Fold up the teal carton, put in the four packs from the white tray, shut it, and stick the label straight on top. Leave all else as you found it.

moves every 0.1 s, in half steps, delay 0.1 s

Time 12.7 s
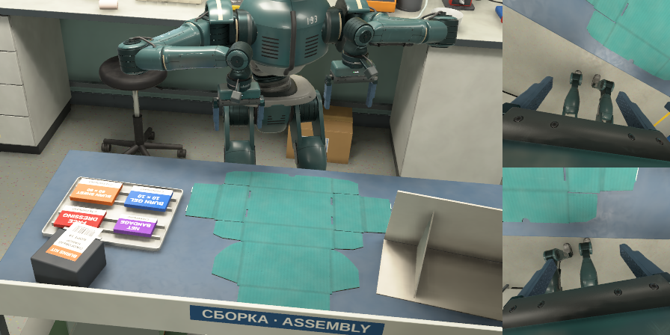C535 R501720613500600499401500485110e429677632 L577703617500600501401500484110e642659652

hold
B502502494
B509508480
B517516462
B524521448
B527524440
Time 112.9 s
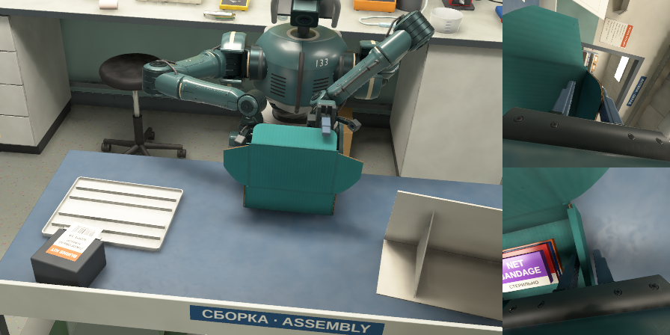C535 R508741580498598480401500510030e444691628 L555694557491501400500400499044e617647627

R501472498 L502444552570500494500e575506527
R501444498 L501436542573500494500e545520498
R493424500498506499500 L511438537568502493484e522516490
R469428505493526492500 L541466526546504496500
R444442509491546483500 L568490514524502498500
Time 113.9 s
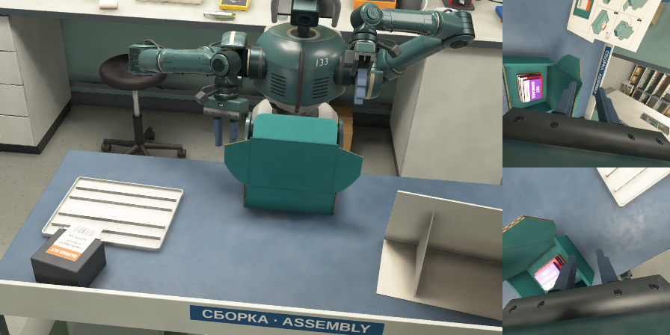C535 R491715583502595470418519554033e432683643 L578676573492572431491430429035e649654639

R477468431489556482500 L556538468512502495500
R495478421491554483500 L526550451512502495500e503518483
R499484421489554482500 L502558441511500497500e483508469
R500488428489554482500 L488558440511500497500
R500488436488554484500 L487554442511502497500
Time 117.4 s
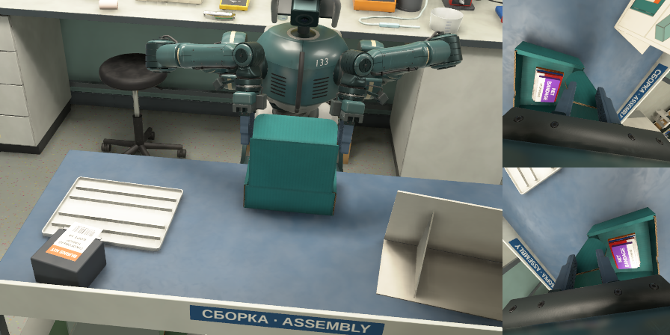C535 R508704571502593464530534589035e448676631 L566707564490593466509467406036e635662621

R491494483501498498500 L506494482501504503500
R494494483498492499521 L501494482499508502520
R500494484497484501500 L496494484498516499500
R504496486498476503500 L491494488496524495500
R510496490497466505500 L489496491494534494500e497502498
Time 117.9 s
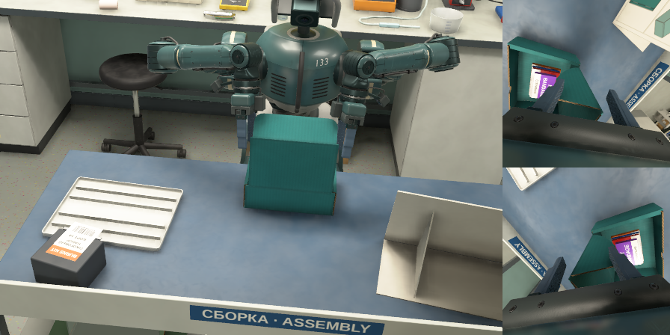C535 R507703567504594465526533591074e448676630 L566705560487594467505468406074e634663619

R516498493496456507500 L486498496494544494500
R516498496494450510500 L484498500492550493500
R516500500494452510488 L485500503491548492488
R510512515495470504500 L493512517494530494500
R504526530497490501487 L502524529498510499487
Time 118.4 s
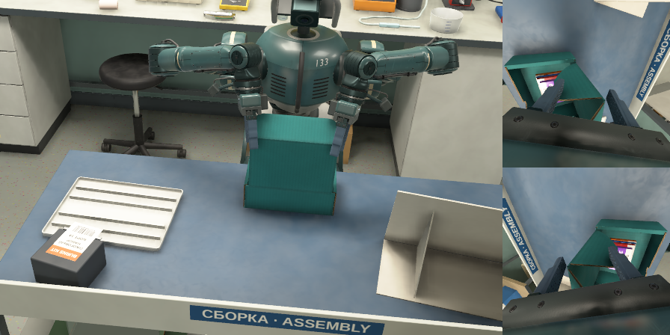C535 R510702566511593464487537592071e449678629 L562705559480593468466463414071e634665618

R501536538 L507536536
R502540536502500501500 L505540535
R503540532 L504540533
R504538525 L504538525
R503536518 L503536518e510504503
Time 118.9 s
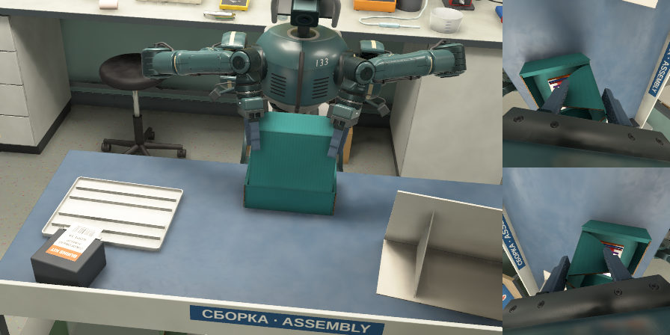C535 R511710574512593464482538591058e443682632 L563713568479592467462462416058e641667620

R501534514 L502534513
R499532513 L500530512
R501530514 L502528513
R501528514e492504507 L504524514
R500526516503498499500 L504522516503502499500
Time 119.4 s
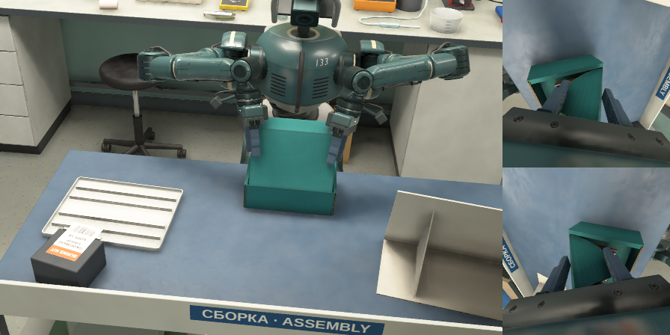C535 R511718579512592464482538591058e440685633 L564721572479592467462462416058e644669621

R501522522511488502500 L502520520508512493500
R504520525518476506500 L500518523515524490500
R500518521524466507500 L504518521520536489500
R493520517528460504500 L511520513525540489500
R490522510527462502500 L512522507526538492500
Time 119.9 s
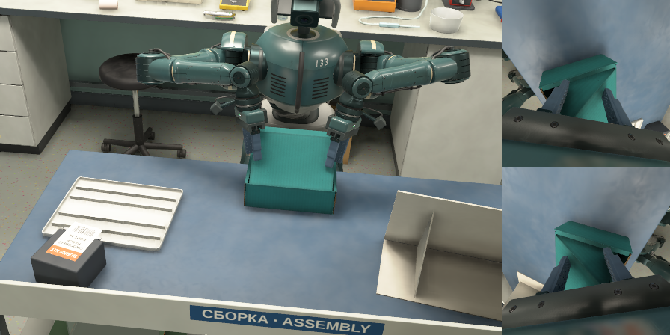C535 R512723584514596475467528590058e440687633 L565726577480596479447471420058e644672620

R489522507524468502500 L510522506525534493500
R493518505521476500500 L507518504519524495500
R496512502514484499500 L503512502514516496500e489504491
L503508499508508498500
R500502500 L503504499
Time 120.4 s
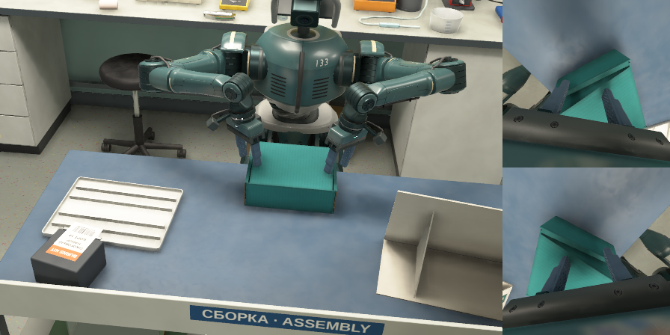C535 R510728586518598499444511582058e442691631 L567730579482598502426488433058e641676616

R500502500
hold
R498496499 L503498499
R495472493502500501500 L505472491
R491444483 L506444482
R483428474 L513428470
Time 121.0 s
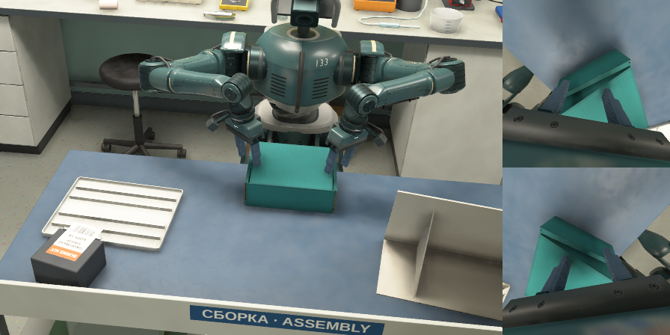C535 R509726585517598500443510582058e442690630 L568728578483598504426490434058e641676615

R471426467 L521426464
R457434466 L533434459
R453448466498502499512 L539440465499498502500
R470480448497510501500 L524440495496486502500e510474519
R492512431496520500500 L499436530492472502500e516462532
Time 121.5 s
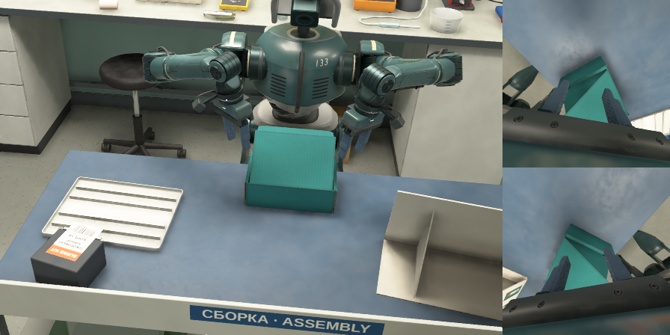C535 R500709577518598500443510582058e445683630 L574710569482598504426489433058e638671616

R505528420494524499500 L478436545489466503500e513458533
R505532415494526499500 L465440549490466506500e504460530
R509532413493526500500 L444456541490466506500
R515534414493526500500 L427476534490466506500
R537534429493526500500 L419490527490466506500
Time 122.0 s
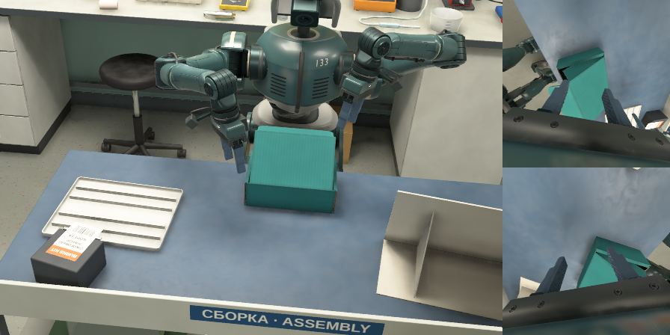C535 R500714556518598492462514591070e456684623 L568695579480597489449480416058e639661624

R558534448494526499500 L421498524492466507500
R575530470494526499500 L425500521492464507500
R582528485494526499500 L429500519490464506500e447462511
R580528493494526499500 L439500518490466506500
R572532495494526499500 L451500513492468507500
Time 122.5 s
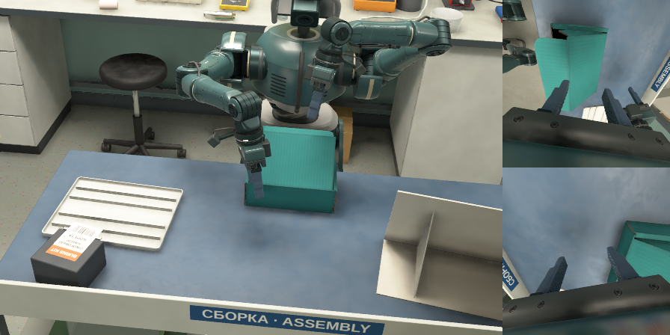C535 R515722544516597484485519597070e470687616 L547693585481595474479470407058e627652625

R561540491494526499500e526508494 L473500507495480504500
R552544491494526499500
R537542489494524499500 L500500500
R527540490494522499500
R513524494496514500500
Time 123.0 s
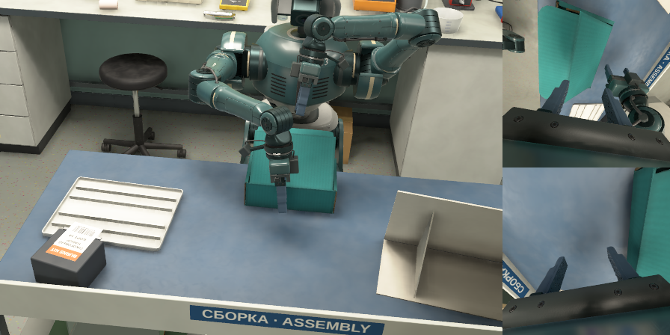C535 R531732542512596475508524597070e478689614 L541693587483593468494466406058e621648627

R505508499498506499500
hold
hold
hold
hold
R500502512 L501528514
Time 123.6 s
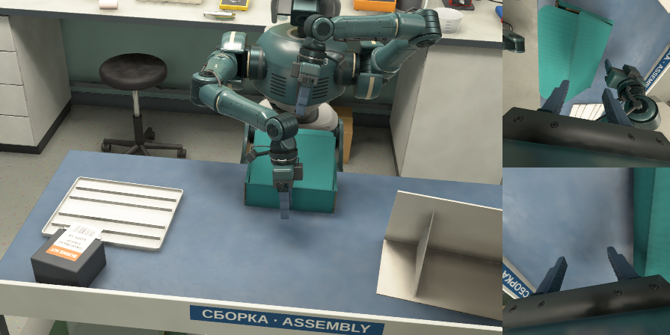C535 R533735541510596473515526596070e479691613 L540693587483593468494466406058e621648627

R502504524500498500500 L500558528
R505504531 L501570535500498500500
R505504528 L502566533
R503504518 L503560532e502500501
R500502507 L502552524
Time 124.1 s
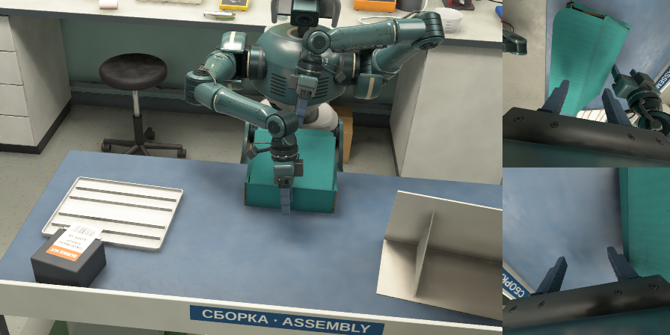C535 R533736547510596473514526596070e474690614 L540706594483593467495466406058e623650626

L499540509
L500530493
L498524483
L498518480
L497516477
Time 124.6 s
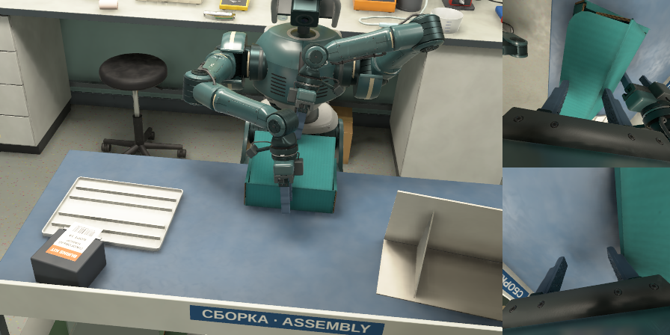C535 R533736547510596473514526596069e474690614 L541716596483593468495466406058e622651625

L498512476
L498508476
L496504475
L496500475
L497502477
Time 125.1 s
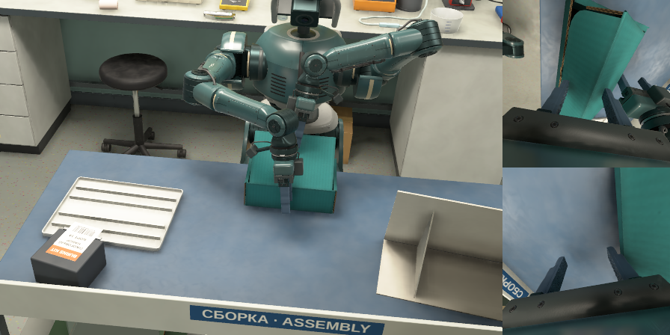C535 R533736547510596473514526596069e474690614 L540719590483593468495467406058e621654622

L498512487
L498524499
L500530504
L500530507
L500528507
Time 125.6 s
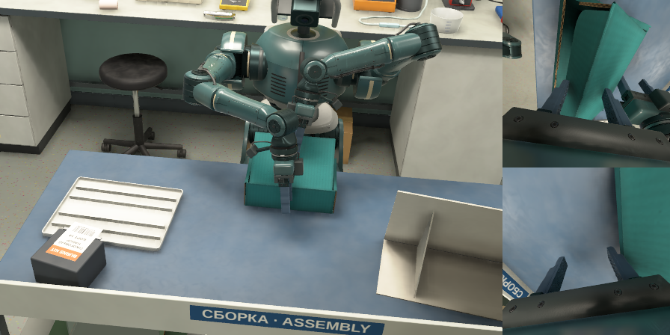C535 R533736547511596473514526596069e474690614 L540723588483593468494467406058e620655620

L501528510500500500515e496500500
L499522513510502499500e496504495
L497512517520502498526
L498506520525504496500
L500506521527504497500
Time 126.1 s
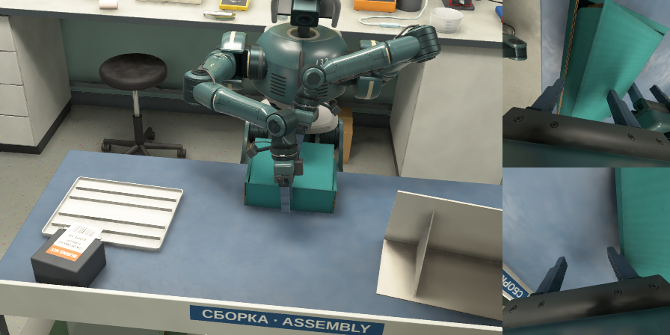C535 R533736547511596473514525596069e474690614 L540728591484595474494472404080e620656619

L502512517524504498500
L502516513519502499500
L501520510
L500524507
L501528505
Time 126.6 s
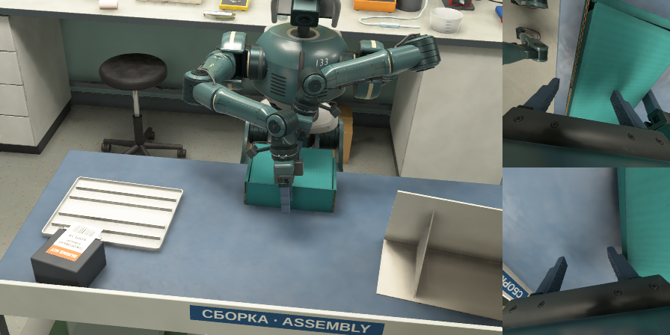C535 R533737548511596473514525596070e474690614 L540731594485598490491489401089e620661616

L500530504
L501520503
hold
hold
hold
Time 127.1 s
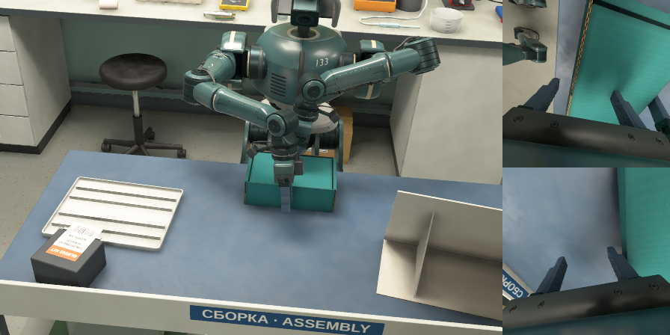C535 R533736548511596473514526596070e474690614 L540735595484598489491488401089e620662615

hold
R501468494 L498468503
R498436492500500500460 L499430502504504498460
R475426507 L512432491500522496460
R448436523 L528464479500542493460e521504503
R423446520494504503500 L538482471498552492460
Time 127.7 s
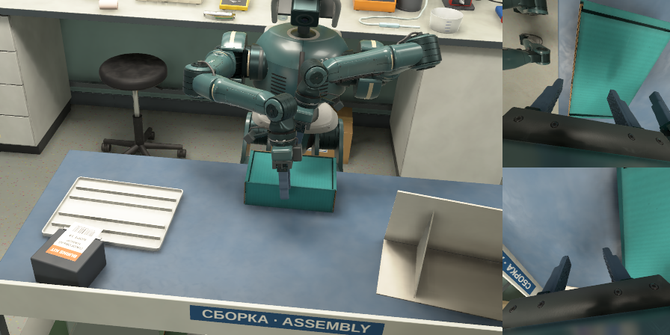C535 R530724548510596473514526596051e474685615 L542724594486599491480489403072e621660616

R413452514487506506500 L541484468496554491462
R406468499482508511500 L541484468496552491500
R400482481481510512500 L540482467496552491500
R396496468479512513500 L540482467496552491500
R397500462479512513500 L541482468496554491500
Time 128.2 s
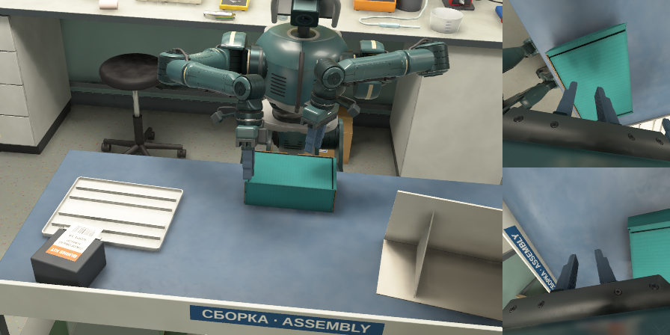C535 R505715548501591459518540590030e456681624 L552719585490599494436489424030e627665615

R397504459479510513500 L541484468496554491500e515506502
R397506459477510512500 L539484469495552493500
R397506459477510512500e463508525 L535484472495552493500
R398504460477512512500 L534486473496552491500
R398502460479512513500 L533486475494552490500
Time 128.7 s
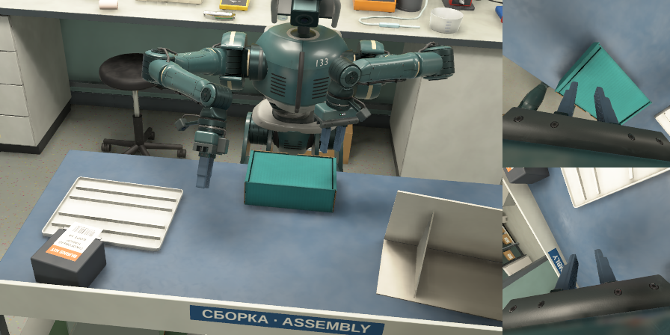C535 R478716537486580442521560577030e445683630 L563715577494600494407492464030e631667615

R402504462479510513500 L529488478496552491500
R402504462476510514500 L525488480496554491500
R404508466477510512500 L522492482496550491500
R409512470477512512500 L513496489497530494500
R411516478477512512500
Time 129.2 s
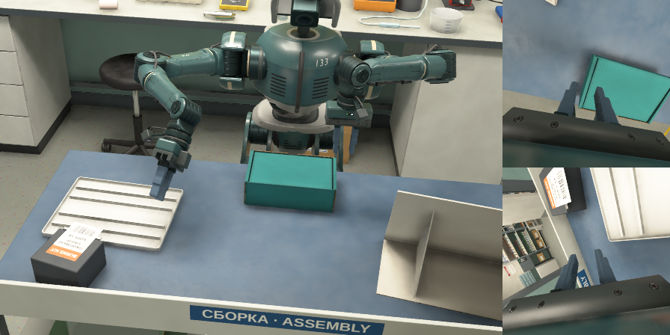C535 R451717528471564429520577561030e438688635 L570712572499600492400500509030e633669615

R417522484479510513500 L500498500500502500500
R420524491479510513500
R424526495477510512500
R431528499477510512500e483524513
R439528502480510511500e488522509
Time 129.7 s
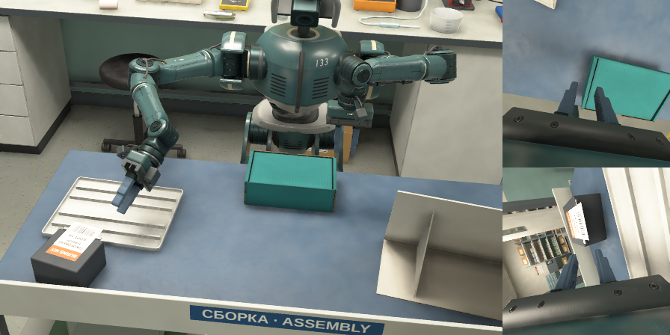C535 R429724525457544421516589542030e432695639 L570712572499600491401500511030e633670615

R446526501483508509500e491522508 L500502500
R451524502490506506500
R458518501496502502500
R476510502
R490502501
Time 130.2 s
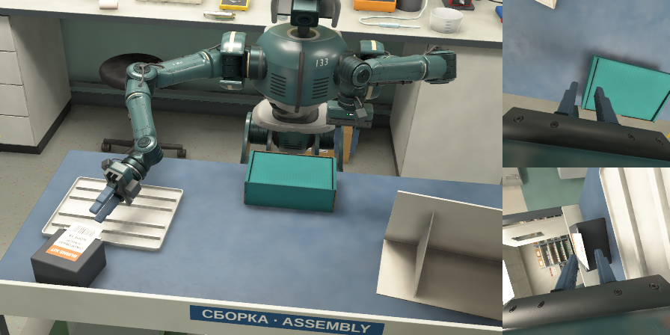C535 R416730525450533420512594532030e430700642 L570712571499600491401500511030e633670615

hold
hold
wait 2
R496500486500500500486
R492500474
R490502469500502500500
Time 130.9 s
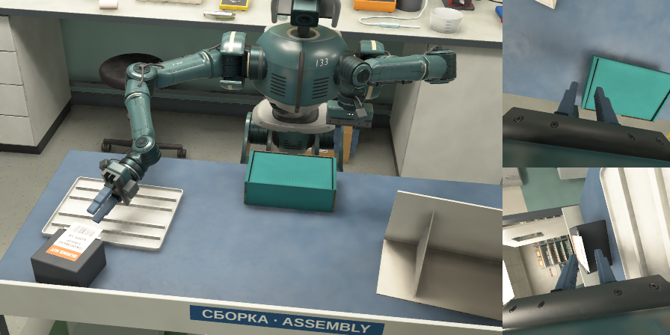C535 R416730524451534420512594532025e430700641 L570712572499600491401500511030e633670615

R491502472
R492500477500502500500
R496498484
R498500492
R499500497
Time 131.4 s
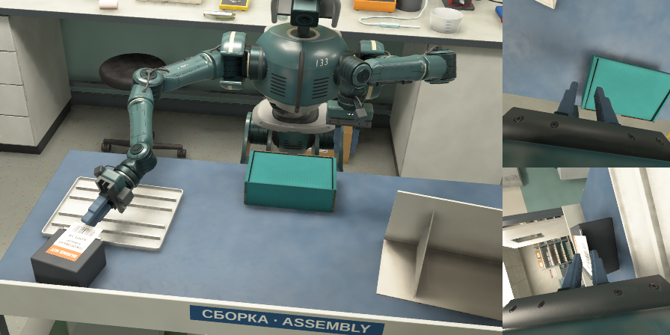C535 R413730517449534421513594532016e435701635 L570712572499600491401500511030e633670615

hold
R500500500500500500484
R500500500
hold
hold
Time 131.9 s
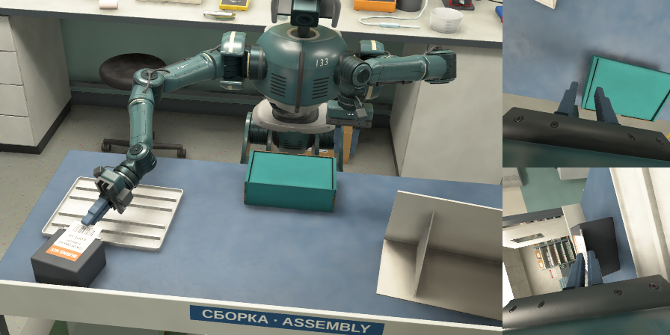C535 R413730517449534421513594532002e436701635 L570712572499600491401500511030e633670615

hold
hold
R501506503
R501490503
R501468503
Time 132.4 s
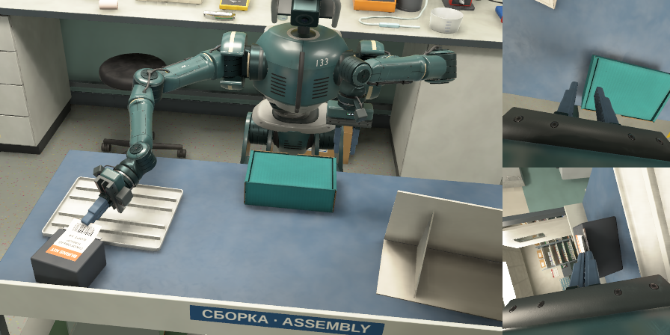C535 R413729517449533420512594531000e436701635 L570712572499600491401500511030e633670615

R502434504
R508416509
R526418519
R545430530e488460521
R567456541
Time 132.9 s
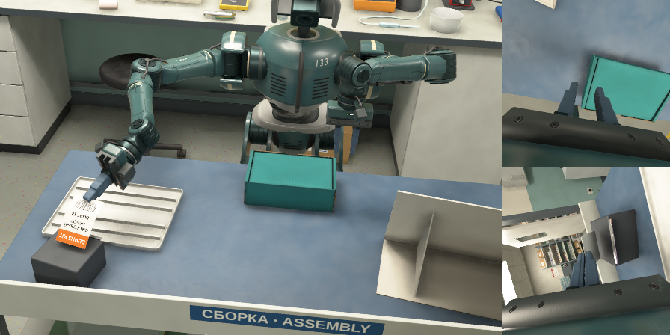C535 R417711520450534421513594532000e434694637 L570712571499600492401500511030e633670615

R583482548
R591498550
R593502551
R596504553500498500500
R596504553500496500500
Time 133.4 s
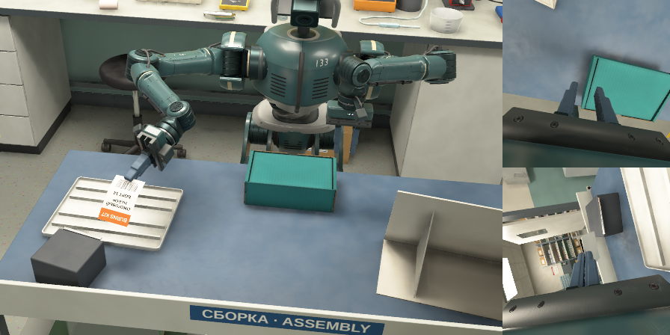C535 R440707533450534420512594532000e431690642 L570712572499600492401500511030e633670615

R598504554500494500500e507486495
R600504555500494500500
R598506554501494498500
R596506553501494498500
R596504553500494500500
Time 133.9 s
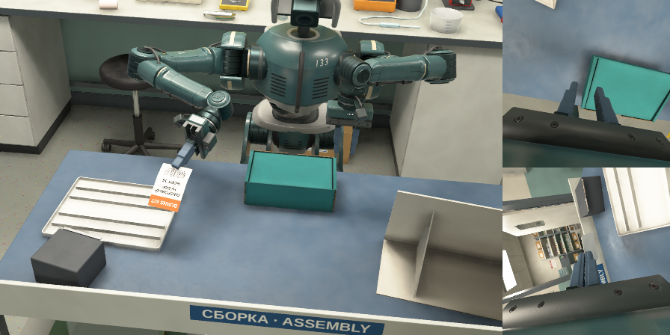C535 R466708548454534418511594533000e433687641 L570712572499600491401500511030e633670615

R595504552500494500500
R591504550500494500500
R591504550500494500500e543482465
R589504549501494498500e551476465
R586504547501494498500e559460470
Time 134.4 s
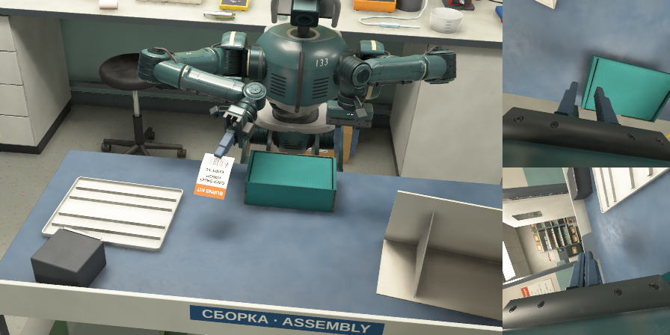C535 R491709562459533415509594533000e441684633 L570712572499600492401500511030e633670615

R582502545500494500500e569440477
R578502545500496500500e575428486
R574502543500494500500e577432491
R569502540500494500500e575440497
R564502537501494498500e575444502
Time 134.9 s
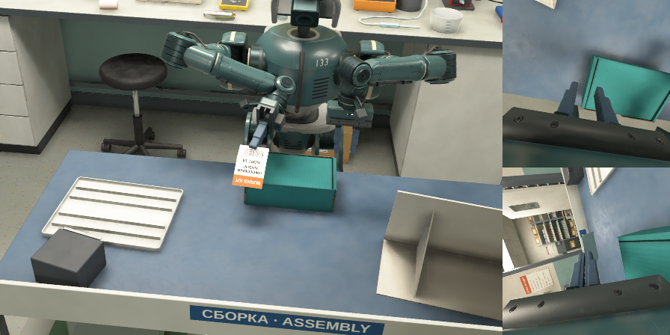C535 R512710574464533413507594533000e459669627 L570712572499600492401500511030e633670615

R561502535503494499500e572450507
R555502529502494501500e561466505
R549502526500494500500e554474506
R544502523500494500500e548474509
R538502522500494500500e540482507
